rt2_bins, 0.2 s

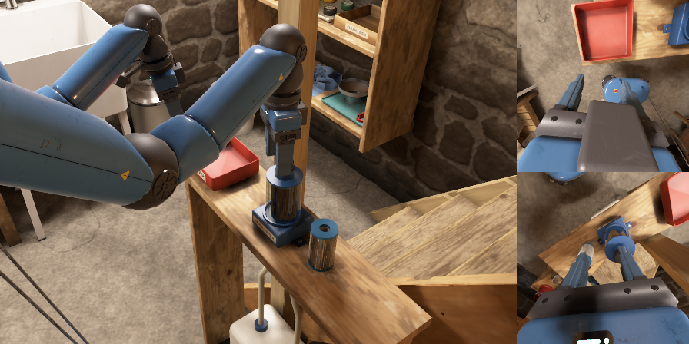R 577 55 224, -1 0 -100, 17 99 0, 54. L 464 350 185, 19 -3 -98, -11 -99 1, 67. Base. Camera 238 -594 781, 32 71 -63, 91 -42 0

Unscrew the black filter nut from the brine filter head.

0 144 148 118 127 127 113 109 135 104 129 125 107 116 76 128 128 128
